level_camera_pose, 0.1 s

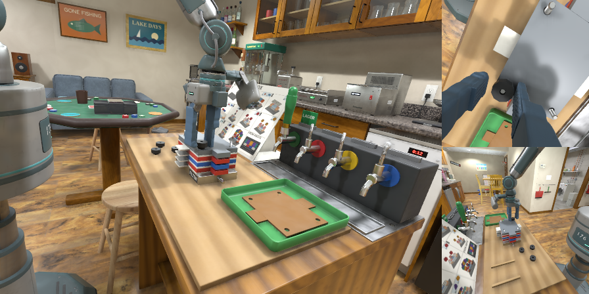R -18 177 590, 0 100 0, 75 0 66, 41. Camera 295, 3 30 95, 99 -10 0
R495544397500600500575500566041

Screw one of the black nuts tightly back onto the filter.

R493544399500600500532500595041
